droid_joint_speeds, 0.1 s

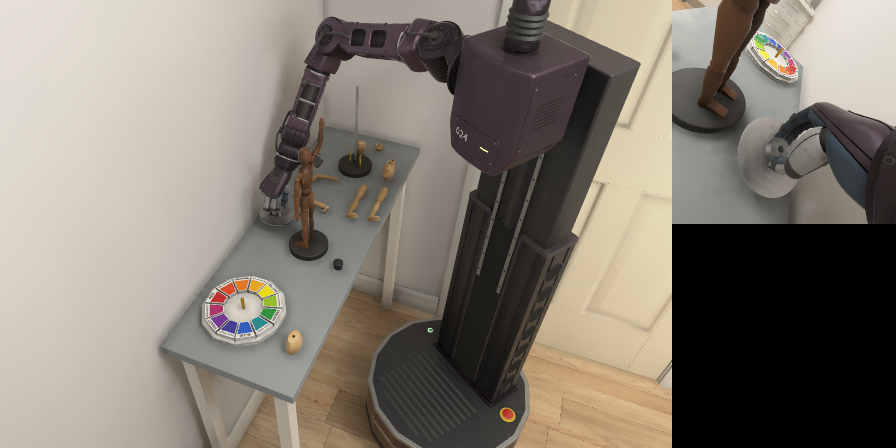R joints 50 77 -112 83 49 11 26, 355 -411 57, 3 -1 -100, 92 40 2, 23, tips 13 22 104, 20 57 105, 5 57 105, -8 34 51, -17 33 46. Torso joints 823. Base. Camera 814 590 1042, -39 -61 -69, -84 54 0

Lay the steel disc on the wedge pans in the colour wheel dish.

[-0.73, 0.63, 0.50, 0.85, 1.30, 0.10, -1.39, 0.90, 0.000, 0.000, 0.000, 0.000, 0.000, 0.000, 0.000, 0.000, 0.000, 0.001, -0.001, -0.018, 0.001, 0.000, -0.011, 0.000, 0.000, 0.000, 0.00]
